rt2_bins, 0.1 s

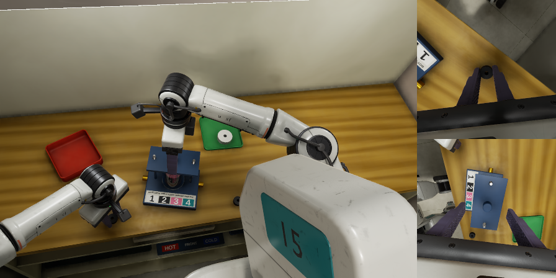R 476 107 198, -1 -1 -100, 96 -27 0, 93. L 386 299 17, 0 0 -100, -71 71 0, 27. Camera 43 187 990, 50 -19 -85, -19 -98 11

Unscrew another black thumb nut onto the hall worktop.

0 128 128 128 128 128 128 69 128 128 128 128 128 128 254
